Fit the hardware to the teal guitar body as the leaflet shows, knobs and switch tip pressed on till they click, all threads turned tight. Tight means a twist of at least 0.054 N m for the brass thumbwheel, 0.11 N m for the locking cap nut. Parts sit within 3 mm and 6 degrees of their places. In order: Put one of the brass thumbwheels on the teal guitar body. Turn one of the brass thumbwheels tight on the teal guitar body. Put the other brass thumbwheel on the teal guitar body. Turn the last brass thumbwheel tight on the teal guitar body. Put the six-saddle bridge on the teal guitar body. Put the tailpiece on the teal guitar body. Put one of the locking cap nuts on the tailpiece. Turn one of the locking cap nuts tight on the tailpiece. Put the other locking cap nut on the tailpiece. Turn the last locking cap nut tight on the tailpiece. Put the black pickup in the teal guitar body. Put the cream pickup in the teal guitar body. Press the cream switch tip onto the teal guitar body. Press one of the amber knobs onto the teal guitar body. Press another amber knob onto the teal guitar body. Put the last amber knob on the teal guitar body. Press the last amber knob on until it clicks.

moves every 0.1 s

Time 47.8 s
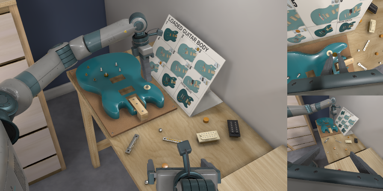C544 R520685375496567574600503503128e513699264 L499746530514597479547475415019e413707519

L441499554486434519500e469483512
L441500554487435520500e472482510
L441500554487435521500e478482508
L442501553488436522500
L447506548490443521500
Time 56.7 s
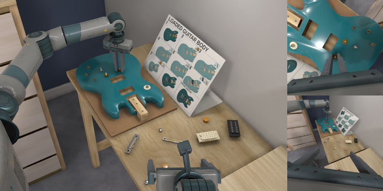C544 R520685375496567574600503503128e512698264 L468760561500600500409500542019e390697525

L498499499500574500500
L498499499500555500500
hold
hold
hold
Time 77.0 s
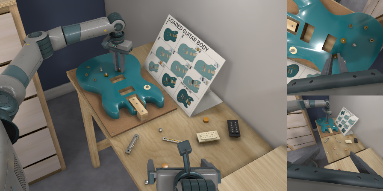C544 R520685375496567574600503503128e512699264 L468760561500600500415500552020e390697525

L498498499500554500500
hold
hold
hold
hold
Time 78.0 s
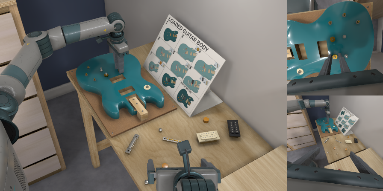C544 R520685375496567574600503503128e513699264 L467760561500600500448500585028e390696525

hold
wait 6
L500498498
hold
hold
L499488499
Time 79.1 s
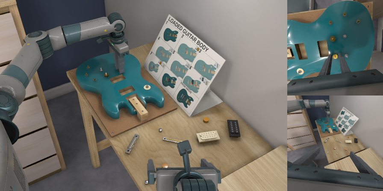C544 R520685375496567574600503503128e512699264 L468760561500600500448500585028e390697525

L501478496500498500500
L510473481499488498500
L522475462498475496500
L533482443496463494500
L541487431495455493500
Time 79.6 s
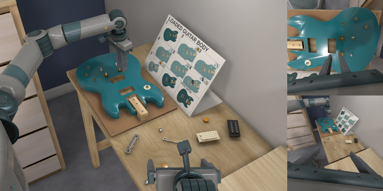C544 R520685375496567574600503503128e512699264 L473753553504600499432503573028e391696525

L545492424493451492500
L547495420492448492500
L547498418490447492500
L548498418488446492500
L549498417486446492500
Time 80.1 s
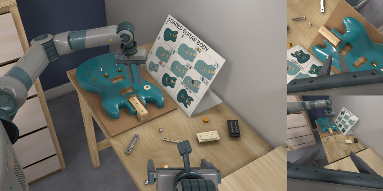C544 R520685375496567574600503503128e513699264 L491751523516599497402516513028e397701524

L549498417485447493500
L549498417484447493500
L548498418483448493500
L548499418482448494500
L548501418480448494500
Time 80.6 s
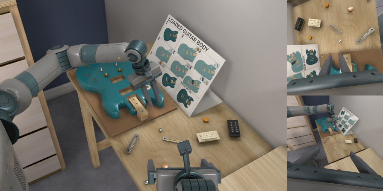C544 R520685375496567574600503503128e513698264 L511751492529596493420520443028e413710518

L548507419479450495500
L545514423479452495500
L537525437482461496500
L526533454486472497500
L515533473492483498500
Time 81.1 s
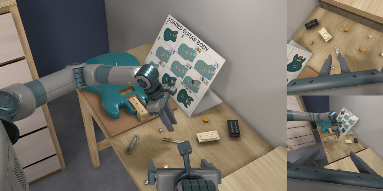C544 R520685374496567574600503503128e513698264 L528758465539591490467503406028e429724507

L506529487
L502521495
L500515498499499499500
L499508499
L499504499
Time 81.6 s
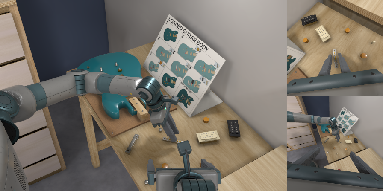C544 R520685374496567574600503503128e513698264 L530767462541590489474500403028e428729505

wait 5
L499499500
hold
hold
L498507501
L498515501
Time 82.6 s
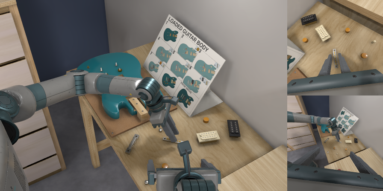C544 R520685374496567574600503503128e513698264 L530768462541590489474500403028e428730505

L498518501
L499515500
L499511500
hold
hold
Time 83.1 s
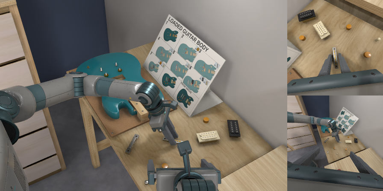C544 R520685374496567574600503503128e513698264 L529773462541590489474500403028e426732504

hold
L499500499
L499500499500500500480
hold
L499499500
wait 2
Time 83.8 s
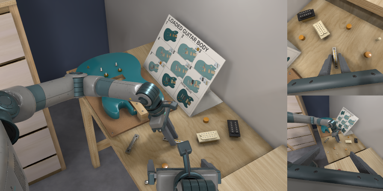C544 R520685374496567574600503503128e513698264 L529774462541590489474500403028e426732504

hold
hold
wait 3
L499488499
L499475499
L499456499
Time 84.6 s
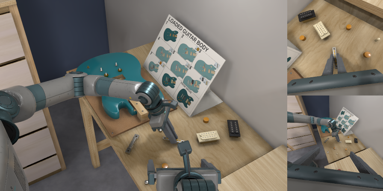C544 R520685374496567574600503503128e513698264 L529772462541590489474500403013e427731504

L499440499
L499425499
L499415500
L497410502
L494408505500499501500
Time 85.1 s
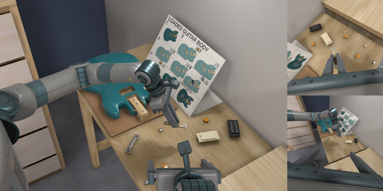C544 R520685374496567574600503503128e513698264 L529744463541590489474500403013e434719507

L488411515500497501500e514448510
L480416525500494501500e499440518
L470427540500490501500e479438526
L460440553500487502500e465447528
L452457564500485502500e452462528
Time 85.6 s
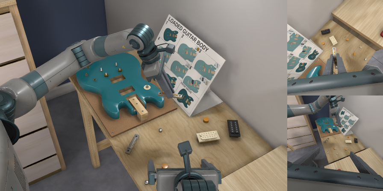C544 R520685374496567574600503503128e513698264 L522713473541591493483500401013e432697514

L448472570500483502500
L446485573500483502500
L445492575500482501500
L444497576501482501500
L444498576501481501500
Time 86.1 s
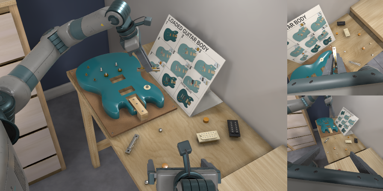C544 R520685375496567574600503503128e513699264 L501707502540592502506499400013e406690524

L444498576501482501500
L444499575501482500500
L444501575501482499500
L444505575501481499500
L445515573501482499500
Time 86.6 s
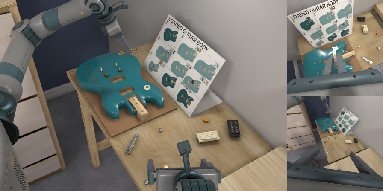C544 R520685375496567574600503503128e513699264 L480708531538592512530500405013e378684526

L448527569501483499500
L455545559502485498500
L463559549502488498500
L473572534501491499500
L481578522
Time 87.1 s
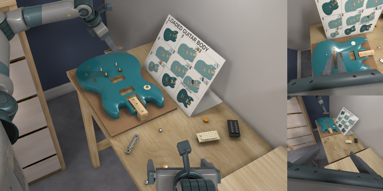C544 R520685375496567574600503503128e513699264 L463725554537591520548500412013e356673522

L489575511500497499500
L494566505
L497549500
L498533498
L499520498
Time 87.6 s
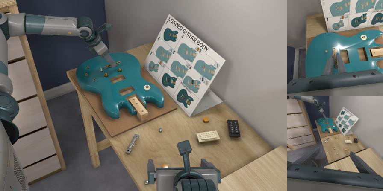C544 R520685375496567574600503503128e513699264 L461750558537590521550499414013e355673521

L499512498
hold
hold
hold
hold
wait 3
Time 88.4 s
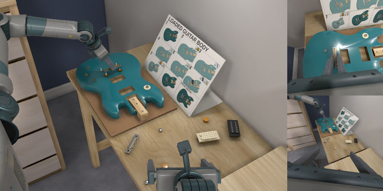C544 R520685375496567574600503503128e513699264 L461753557537591521550499414013e355673521

L500498498
hold
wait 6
L499500499501500500500
L499502499
L499503499
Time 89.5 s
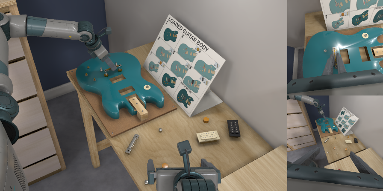C544 R520685375496567574600503503128e513699264 L461753557537590521550500414013e355673521

L499502499
L499503499
L499505499
L499507499
L499509499
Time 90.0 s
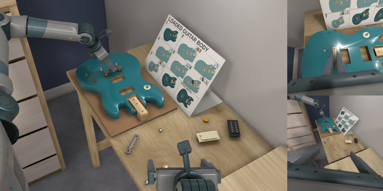C544 R520685375496567574600503503128e513699264 L461756557537590522550500414013e356674521

L499508499
L499506499
L499503499
hold
hold
hold
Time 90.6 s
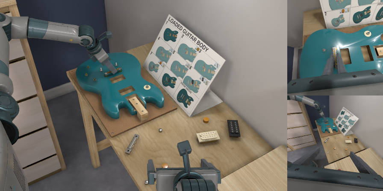C544 R520685374496567574600503503128e513699264 L461758557537590522550500414013e356674522

L499500499500500500510
L499500499500500500508
hold
hold
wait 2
L499486499
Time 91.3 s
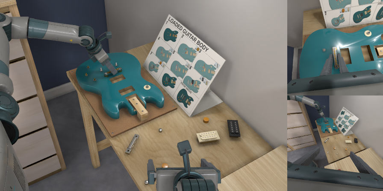C544 R520685375496567574600503503128e513699264 L461758557537590521550500414021e356674522

L502476497500499500500
L517471488500497500500
L535474476500494501500
L555482465500492501500
L568488458500490501500
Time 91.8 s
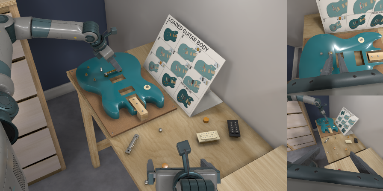C544 R520685374496567574600503503128e513699264 L469750552535591523554500416021e362679523

L574493454500488501500e580553508
L575495451500487501500e588550502
L572496446500487500500e590543496
L567497440500486500500e590537490
L556497431500485500500
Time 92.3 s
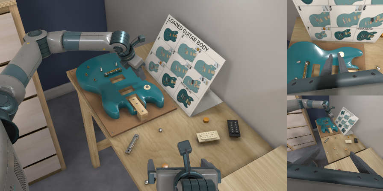C544 R520685375496567574600503503128e513699264 L497749533530591527567500426021e393697525

L543497423500485500512
L523497417501485500500
L505497413501485500500
L486498413501485499500e543514483
L472499414501486499500e537498487
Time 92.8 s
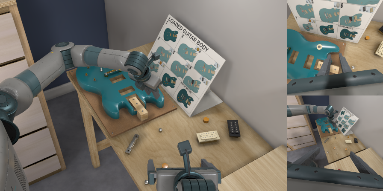C544 R520685375496567574600503503128e513698264 L507749502524591533581500441033e418706518

L461501416501487500500e533485491
L456504418500487500500e535475491
L454511421500488500500e540473487
L455520427500489500500e543472484
L463530442500491501500e539478484
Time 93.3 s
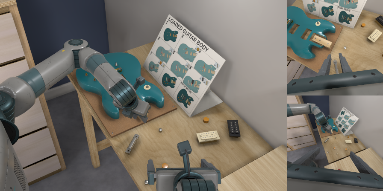C544 R520685374496567574600503503128e513699264 L493751470520590539590499456033e432698514

L472537459e531486485
L483536477499496502500e520490490
L490531489e511491495
L495522496e506494497
L497515499
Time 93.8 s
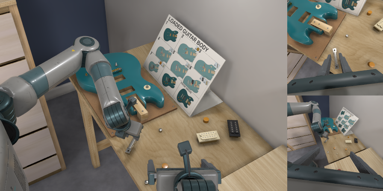C544 R520685374496567574600503503128e513699264 L486764460517590540592500461033e440693510

L498509499
hold
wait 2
L499499500
hold
hold
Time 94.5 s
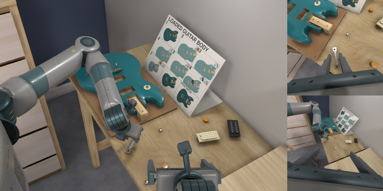C544 R520685374496567574600503503128e513699264 L486766460516591539592500461033e440694510

hold
L499499500
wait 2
L499509500
L499517499
L499521499500499500500
L499518499
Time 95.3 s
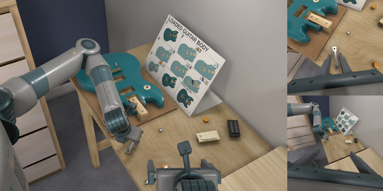C544 R520685374496567574600503503128e513699264 L486771460516591539592500462033e440696510

L500512499
L499507499
hold
hold
hold
L499499500500500500478
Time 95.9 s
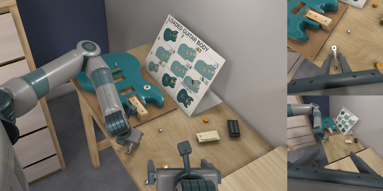C544 R520685374496567574600503503128e513699264 L486774460516591539592500462033e440698509

hold
hold
hold
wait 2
L499489499
L499476500e501485502
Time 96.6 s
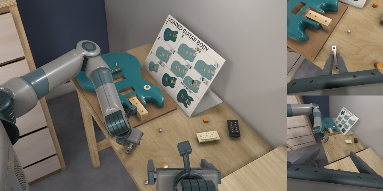C544 R520685374496567574600503503128e513699264 L486773460516591539592500462018e440698509

L498459504500501499500e497475504
L496446510500502500500e489467510
L492440526500505500500e468464521
L487442543500507501500e447466529
L482452559499510501500e424472535
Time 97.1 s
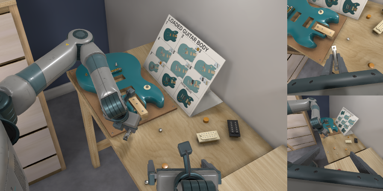C544 R520685374496567574600503503128e513699264 L484755466518591538591500458018e432687515

L478465570499512501500e407481534
L477478577499513500500e398490529
L476487581500514500500e396496521
L476493582500514500500e399500513
L476495582501514500500e405501505
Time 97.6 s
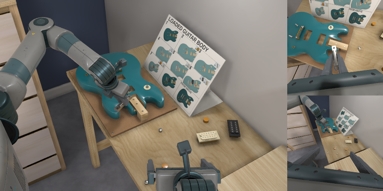C544 R520685375496567574600503503128e512699264 L476746495523592533582500443018e394682526

L475497583501514499500
L475498583501514499500
L475498583501515499500
L475498583501515499500
L475498583501515499500
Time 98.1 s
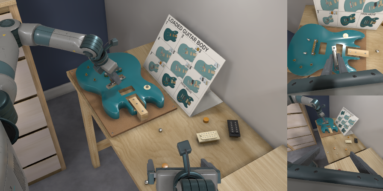C544 R520685375496567574600503503128e513699264 L466746528529592527570500428018e363682524

L475498582502514499500
L475500581502514499500e472502492
L476501578502514498500e481502495
L479506569502512498500e489503497
L483510556502509498500e496502499
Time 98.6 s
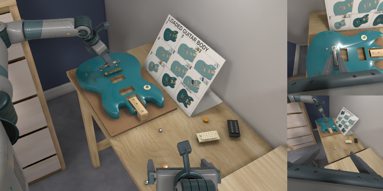C544 R520685375496567574600503503128e513699264 L457747559535591522555499416018e352683521

L489513535502506499500
L494514518
L497512505
L499510500
L499505499
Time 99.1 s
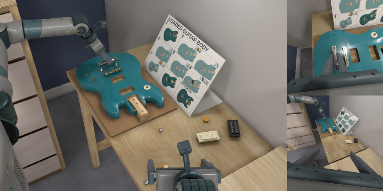C544 R520685375496567574600503503128e513699264 L454752568537590521550500414018e351683521

hold
hold
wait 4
L500498498
hold
hold
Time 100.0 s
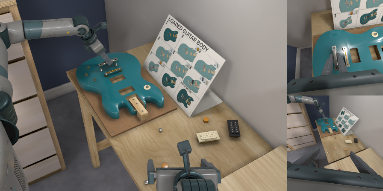C544 R520685375496567574600503503128e513699264 L455753568537590521550500414018e351683521

L499498498
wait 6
L499500499
L499502499
L499503499
L500503498
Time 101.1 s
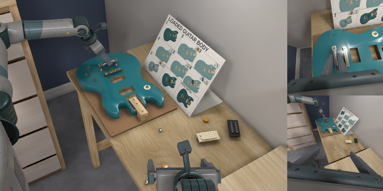C544 R520685375496567574600503503128e513699264 L455754568537590521550500414018e351683521

L500504498
L499506498
L499509499
L499511499
L499510499
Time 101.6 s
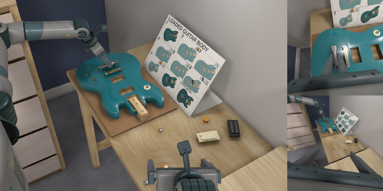C544 R520685375496567574600503503128e513699264 L455757568537590521550500414018e352683521

L499507499
hold
L499501499
hold
hold
L499500499500500500510
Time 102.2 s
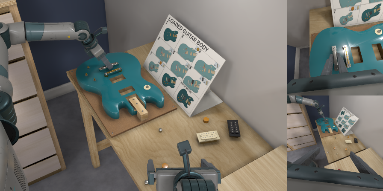C544 R520685374496567574600503503128e513699264 L455759568537591521550500414018e352683521

L499500499500500500507
hold
hold
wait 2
L499487499
L499475499
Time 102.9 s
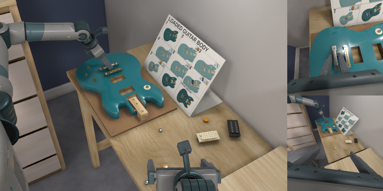C544 R520685375496567574600503503128e513699264 L455759568537591521550500414025e352683521

L500462499
L500455498
L500456498
L499461499
L499473499
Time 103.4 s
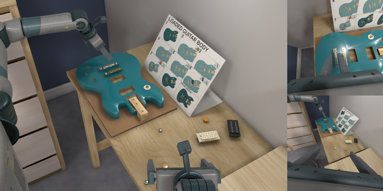C544 R520685375496567574600503503128e513699264 L455744568537590521550500414025e351682520

hold
hold
hold
hold
hold
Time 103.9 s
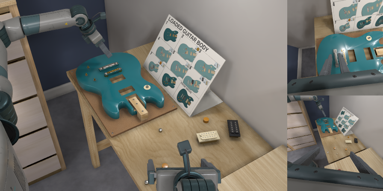C544 R520685375496567574600503503128e513699264 L455741568537591521550500414025e351682520

B498500495
B493499481
B487499463
B483499450
B481499445
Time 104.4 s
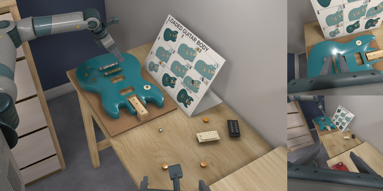C544 R516685357504567574600503492128e499699251 L473741556539591517540500408025e362682521

B482499450
B487499464
B495500484
hold
hold
